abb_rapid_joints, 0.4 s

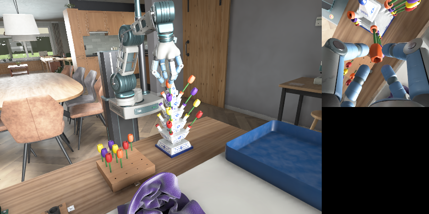R joints 39 -49 18 65 35 110 -11, 523 -43 1148, -19 17 -97, 95 -23 -22, 38, tips 0 -28 158, 28 0 157, 0 29 158, -28 0 157. Torso joints 583. Base. Camera 1204 -551 1306, -78 53 -32, 58 82 -5
MoveAbsJ [39.5,-48.7,18.0,65.1,35.4,109.7,-10.9], vmax, fine, tool0;
g_MoveTo 38.2;
Set_thumb [0.0,-28.4,157.6];
Set_index [28.4,0.0,157.4];
Set_middle [0.0,28.8,157.6];
Set_ring [-28.3,0.0,157.3];
Set_torso [582.7];
Set_base [0.0,0.0,0.0];

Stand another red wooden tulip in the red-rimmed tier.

MoveAbsJ [40.1,-43.0,13.2,65.0,15.7,108.4,2.4], vmax, fine, tool0;
g_MoveTo 38.3;
Set_thumb [0.0,-28.0,157.1];
Set_index [28.1,0.0,157.1];
Set_middle [0.0,28.7,157.7];
Set_ring [-28.1,0.0,156.9];
